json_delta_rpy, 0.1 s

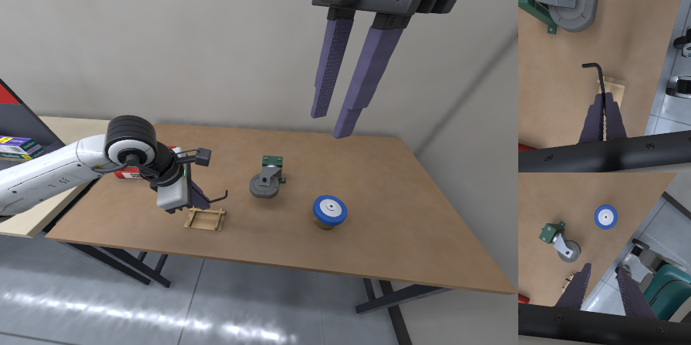R 388 -106 388, 0 0 -100, -94 -33 0, 48. L 428 150 110, 22 -16 -96, -95 -24 -18, 5. Base. Head 0 46. Camera 151 0 520, 69 0 -72, 0 -100 0

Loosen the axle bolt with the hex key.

{"right": {"position": {"x": 2.7, "y": -5.1, "z": -6.4}, "rotation": {"roll": 0.0, "pitch": 0.0, "yaw": -9.5}, "grip": 0.17}, "left": {"position": {"x": 0.7, "y": -9.5, "z": 12.2}, "rotation": {"roll": -2.4, "pitch": 4.2, "yaw": 3.4}, "grip": 0.00}}
